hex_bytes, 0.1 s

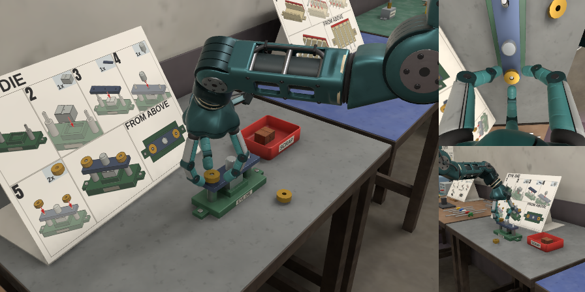R -13 469 686, 1 100 0, 26 0 -97, 42, tips 0 -29 153, 25 15 152, -25 14 152. Base. Camera 549, 0 52 86, 100 0 0

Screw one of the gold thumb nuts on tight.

7FE80380C7F57EC5A6B7D800800800800800800800800800800800800
